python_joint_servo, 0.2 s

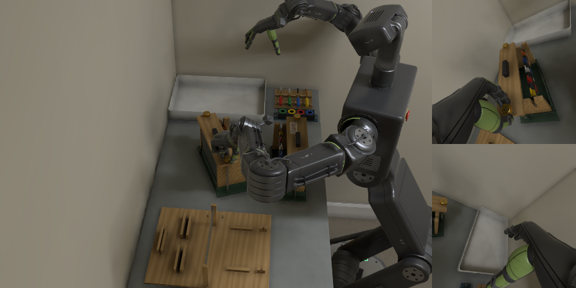R joints 87 58 -57 117 -109 96 -129, 470 -248 329, 0 0 -100, 100 1 0, 96, tips 15 -12 123, 21 106 124, 4 106 125, -13 107 122, -28 104 102. L joints 115 61 -123 129 64 -46 50, 427 180 174, 0 0 -100, -88 48 0, 20, tips 15 -29 125, 24 -63 126, 6 -65 125, -10 -40 66, -21 -39 60. Torso joints 448. Base. Camera -61 1376 1390, 30 -68 -67, -92 -40 -1
right.servo_j([1.518, 1.015, -1.003, 2.035, -1.901, 1.677, -2.249])
right.gripper.move(0.096)
right.move_thumb(0.015, -0.012, 0.123)
right.move_index(0.021, 0.106, 0.124)
right.move_middle(0.004, 0.106, 0.125)
right.move_ring(-0.013, 0.107, 0.122)
right.move_little(-0.028, 0.104, 0.102)
left.servo_j([2.005, 1.062, -2.141, 2.244, 1.116, -0.811, 0.879])
left.gripper.move(0.020)
left.move_thumb(0.015, -0.029, 0.125)
left.move_index(0.024, -0.063, 0.126)
left.move_middle(0.006, -0.065, 0.125)
left.move_ring(-0.010, -0.040, 0.066)
left.move_little(-0.021, -0.039, 0.060)
torso.move(0.448)
base.move(0.000, 0.000, 0.000)

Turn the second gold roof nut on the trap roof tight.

left.servo_j([2.003, 1.062, -2.142, 2.242, 1.115, -0.809, 0.877])
left.gripper.move(0.003)
left.move_thumb(0.016, -0.040, 0.121)
left.move_index(0.023, -0.057, 0.124)
left.move_middle(0.006, -0.058, 0.123)
left.move_ring(-0.010, -0.040, 0.063)
left.move_little(-0.021, -0.039, 0.057)
